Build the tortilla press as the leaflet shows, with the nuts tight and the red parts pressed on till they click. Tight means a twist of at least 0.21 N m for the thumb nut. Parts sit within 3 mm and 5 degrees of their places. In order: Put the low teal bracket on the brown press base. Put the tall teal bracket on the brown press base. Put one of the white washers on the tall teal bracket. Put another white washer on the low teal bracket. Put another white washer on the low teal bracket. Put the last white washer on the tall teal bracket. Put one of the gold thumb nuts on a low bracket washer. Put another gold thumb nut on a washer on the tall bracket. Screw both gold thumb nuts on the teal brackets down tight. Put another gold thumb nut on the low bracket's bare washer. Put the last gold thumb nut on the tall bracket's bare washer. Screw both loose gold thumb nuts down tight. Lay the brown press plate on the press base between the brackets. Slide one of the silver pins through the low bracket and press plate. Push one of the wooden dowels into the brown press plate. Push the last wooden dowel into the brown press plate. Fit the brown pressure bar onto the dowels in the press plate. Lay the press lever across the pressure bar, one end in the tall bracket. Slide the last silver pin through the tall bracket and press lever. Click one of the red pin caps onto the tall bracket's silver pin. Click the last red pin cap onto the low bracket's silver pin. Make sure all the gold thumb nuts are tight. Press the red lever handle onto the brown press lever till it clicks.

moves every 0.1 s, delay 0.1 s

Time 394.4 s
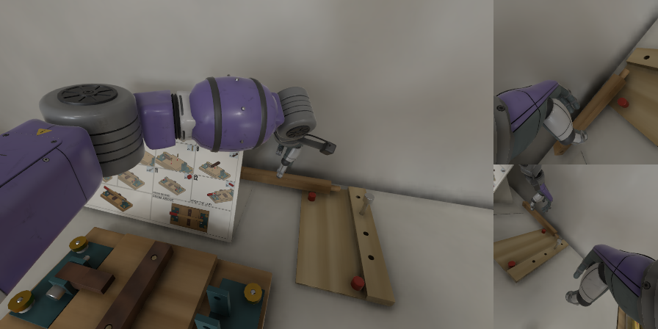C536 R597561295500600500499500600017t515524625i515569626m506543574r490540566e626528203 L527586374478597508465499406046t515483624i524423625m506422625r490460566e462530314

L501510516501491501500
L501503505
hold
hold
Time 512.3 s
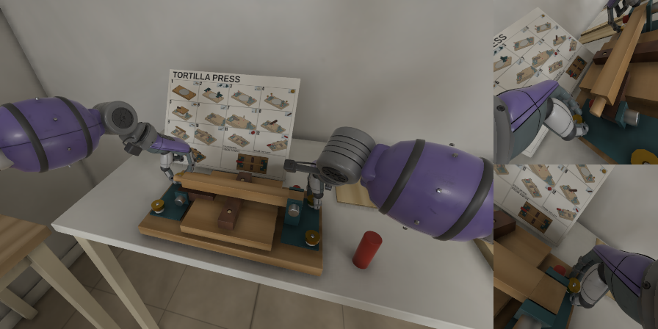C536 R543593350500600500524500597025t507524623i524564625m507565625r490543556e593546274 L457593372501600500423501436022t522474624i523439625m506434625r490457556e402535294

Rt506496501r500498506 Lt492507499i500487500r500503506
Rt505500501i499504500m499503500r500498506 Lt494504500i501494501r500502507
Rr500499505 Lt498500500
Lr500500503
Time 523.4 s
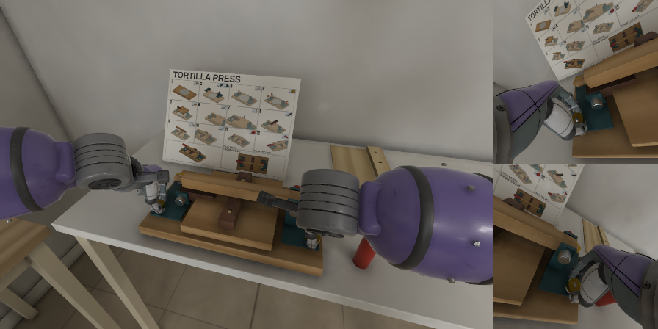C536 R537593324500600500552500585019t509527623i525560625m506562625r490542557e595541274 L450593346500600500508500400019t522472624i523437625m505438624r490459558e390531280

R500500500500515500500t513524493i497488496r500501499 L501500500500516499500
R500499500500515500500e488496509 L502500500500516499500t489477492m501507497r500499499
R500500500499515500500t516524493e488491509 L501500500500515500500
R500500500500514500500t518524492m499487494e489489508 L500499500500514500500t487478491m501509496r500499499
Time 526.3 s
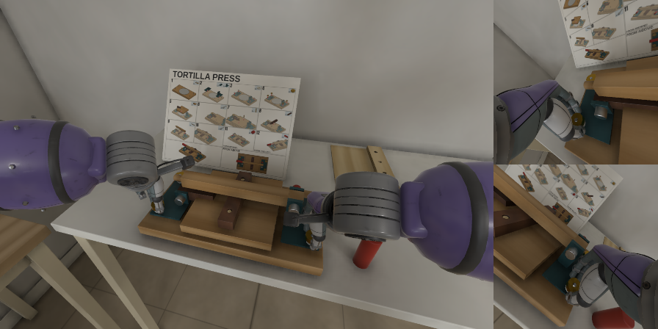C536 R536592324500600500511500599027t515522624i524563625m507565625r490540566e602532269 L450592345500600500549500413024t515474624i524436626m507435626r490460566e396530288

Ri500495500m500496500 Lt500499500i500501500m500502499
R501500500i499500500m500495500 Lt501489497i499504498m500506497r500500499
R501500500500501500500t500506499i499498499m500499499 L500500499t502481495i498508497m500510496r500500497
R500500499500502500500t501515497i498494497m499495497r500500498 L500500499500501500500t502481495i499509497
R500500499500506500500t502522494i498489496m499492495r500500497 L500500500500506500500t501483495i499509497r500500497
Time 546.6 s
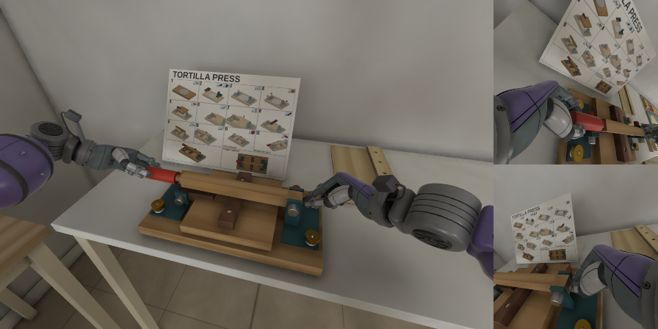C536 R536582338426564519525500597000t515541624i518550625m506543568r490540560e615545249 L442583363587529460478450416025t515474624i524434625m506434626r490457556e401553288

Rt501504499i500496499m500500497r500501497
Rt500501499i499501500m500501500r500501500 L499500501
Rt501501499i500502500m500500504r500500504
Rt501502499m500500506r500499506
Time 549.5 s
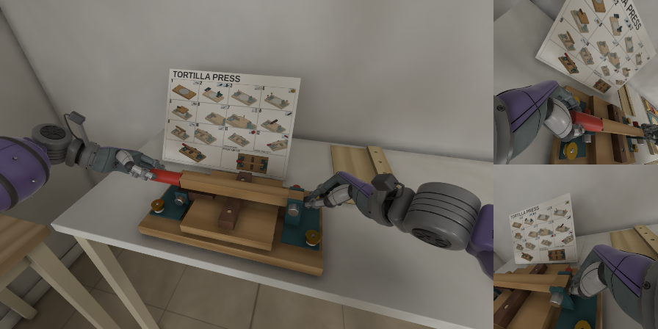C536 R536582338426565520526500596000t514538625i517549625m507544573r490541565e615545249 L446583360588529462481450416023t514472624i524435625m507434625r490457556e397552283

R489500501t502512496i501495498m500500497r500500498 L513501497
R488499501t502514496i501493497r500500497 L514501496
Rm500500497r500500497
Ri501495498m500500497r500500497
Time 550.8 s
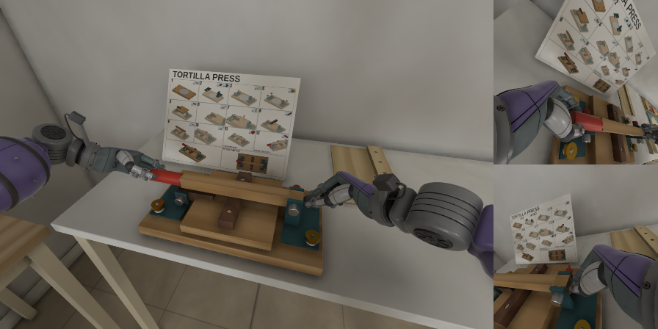C536 R536582338426564520526500597000t514540625i517551625m506544572r490541564e616545249 L446583360588529462480450416023t514473624i524435625m507434625r490457556e397552284

Rt504519493i503483493m500500497r500500497 L497501501
Rm500500497r500500497 L496500501
Rt503510496i501490496m500500497
Rt502502499i499499499m500500497r500501497
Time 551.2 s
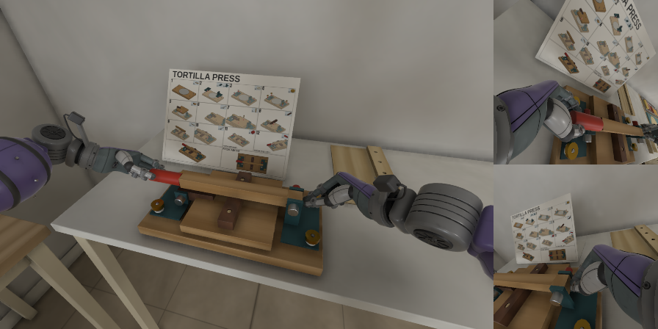C536 R536582338426564519525500597000t513542624i518550625m506544568r490541560e615545249 L445583361588529461480450416023t515473624i524435625m507434625r490457556e398552284

Rt502502499i500499500m500500501r500500501
Rt502504498i501497499 Lt505457479i497522492m498522489
R501499500 Lt503467487i498517495m499517493
R505495499 Lt501488497i499506498m500506498
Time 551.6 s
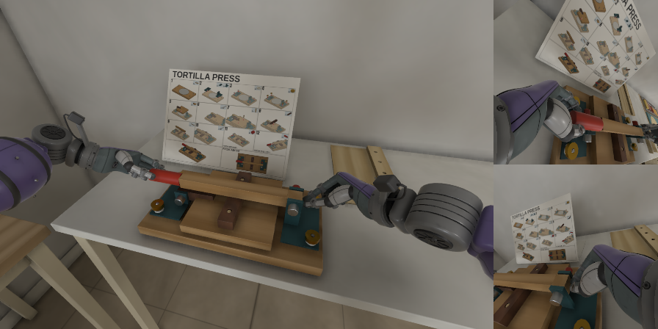C536 R536582338426564519525500597000t513541624i517552626m506544567r490541560e616545249 L445583361588529461480450416023t515473624i524435625m506434625r490457556e398552284

R509489497e506488493 Lt500501500i499500500m501499500
R511479496e507482492 Lt500501500i499499500m501499500
R511470497e507478493 L496500501t500501500i499498500m501498500
R503462499 L491498502t500501499i500498499m501498499
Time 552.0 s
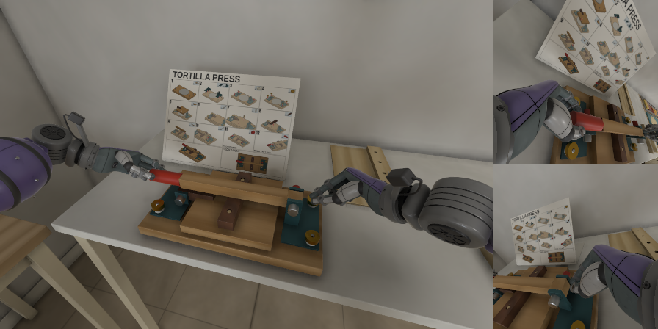C536 R540577337426564519526500597000t513541624i518551626m506544568r490541560e618541246 L445583361588529461480450416028t514475624i524433625m506432626r490457556e398552284

R496456501 L487495504t500506499i500494499m500495499r500501502
R493461502 L485493504t500510500i500489500m499490500r500501505
R494471502 L483492504t500508501i500491501m499491500r500503506
R497485501 L481484505i500496501m499496500r500502507
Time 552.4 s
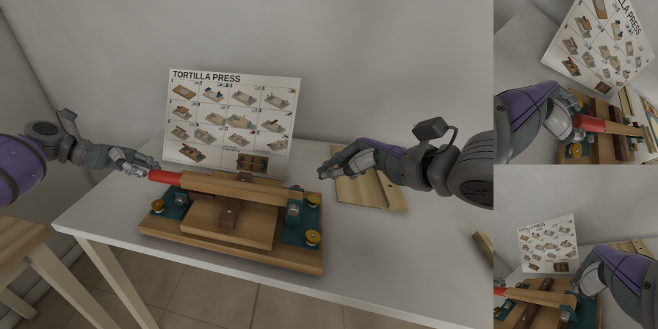C536 R539560337426564519525500597000t513541624i518551626m506544568r490541560e619532247 L440581362588529462480450416039t514480624i524427625m507426625r490458558e399551286

R499495500 L482474505t501500500r500501505
R500499500t501504499 L493461502m500501500r500500504
Ri500497499 L505454499
L509457497
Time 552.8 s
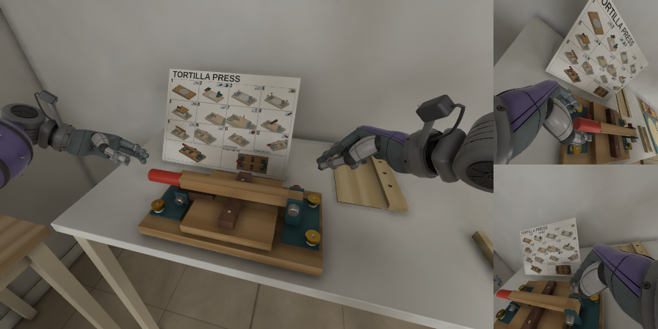C536 R539556337426564519525500597000t513541624i518551626m506544568r490541560e618531247 L434567364588529462480450416046t515484624i524423626m506422625r490460565e398545288

Ri501497499 L507469498e495487498
L503483499
L501494500
hold
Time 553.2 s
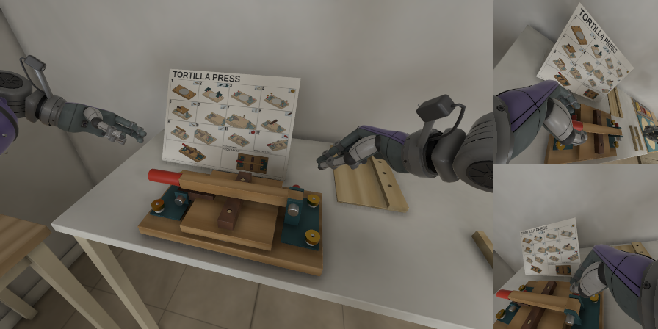C536 R539556337426564519525500597000t513541624i518551626m506544568r490541560e618531247 L437556363588529462480450416046t515484624i524423626m506422625r490460566e397542287

hold
Rt501503498i500498499
Rt501496500i499504501m500500501r500500501
Rt501482501i499519502m500500504r500499504
Rt501474501i499527501m500500506r500499505
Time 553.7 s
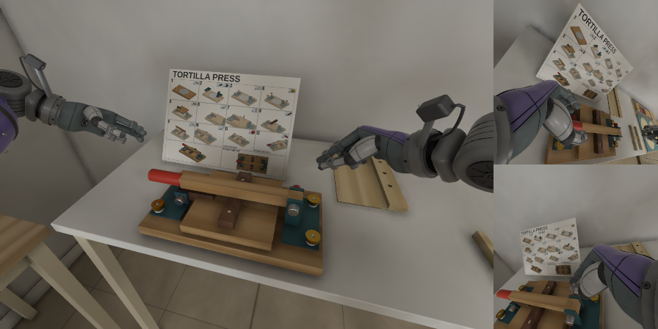C536 R539556337426564519525500597000t514536624i518557627m506544569r490541562e618531247 L437556363588529461480450416046t515484624i524423626m506422625r490460566e397542287

Ri498523499
Rt500488499i498512498r500500502
Ri498503499
hold
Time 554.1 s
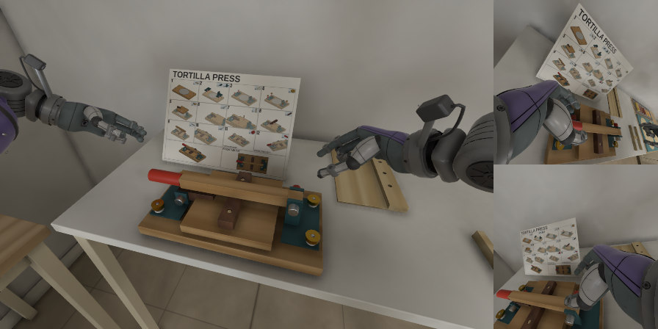C536 R539556337426564519525500597031t514515624i516579626m506544574r490540566e618531247 L437556363588529461480450416046t515484624i524423626m506422625r490460566e397542287

Rt501500500
Ri500499500
hold
Rt500501501
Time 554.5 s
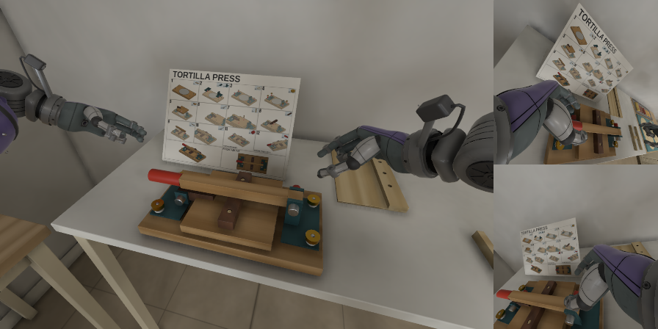C536 R539556337426564519525500597031t515515624i515578626m506544574r490540566e618531247 L437556363588529461480450416046t515484624i524423626m506422625r490460566e397542287

hold
Rt500501500
hold
hold
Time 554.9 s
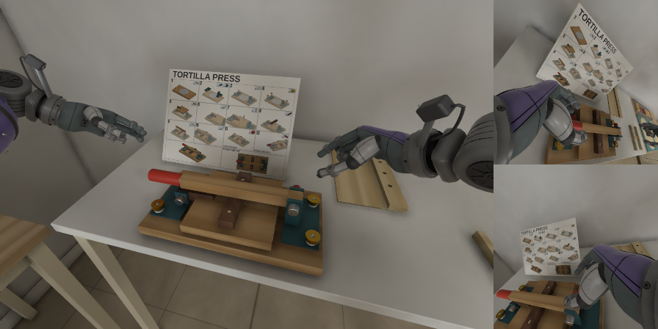C536 R539556337426564519525500597030t515516624i515578626m506544574r490540566e618531247 L437556363588529461480450416046t515484624i524423626m506422625r490460566e397542287

done
